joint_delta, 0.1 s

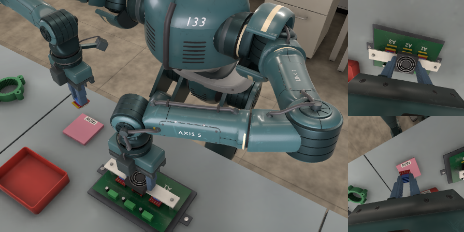R joints 112 46 -96 127 -73 89 -88, 338 -147 108, 0 0 -100, 21 98 0, 17. L joints 104 34 -99 106 101 -86 70, 429 108 70, 0 0 -100, 2 100 0, 49. Torso joints 260. Base. Camera 730 391 733, -56 -36 -75, -54 84 0

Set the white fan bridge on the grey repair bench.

R500500500500500500500484 L501500501500501499500490 B500500500
